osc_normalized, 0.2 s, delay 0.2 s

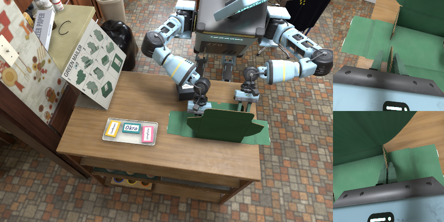R 643 -108 902, 55 1 -84, 2 -100 0, 2. L 549 121 906, 68 1 -74, 1 -100 0, 30. Base. Camera 1161 -164 1879, -51 -9 -86, -16 99 -2

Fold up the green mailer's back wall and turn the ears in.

[0.000, 0.000, 0.000, 0.000, 0.000, 0.000, 1.00, 0.093, -0.020, -0.120, -0.001, -0.094, 0.000, 0.45, 0.000, 0.000, 0.000]
